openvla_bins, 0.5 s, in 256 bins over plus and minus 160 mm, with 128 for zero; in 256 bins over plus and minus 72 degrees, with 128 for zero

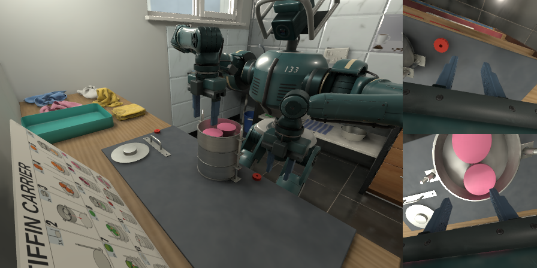R 11 -52 573, -2 88 47, 66 36 -66, 67. L 226 111 558, -1 88 47, 73 33 -60, 42. Base. Camera 433, 1 -88 -47

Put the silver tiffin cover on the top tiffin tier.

44 134 164 128 131 129 155 128 128 128 128 128 128 97 128 128 128
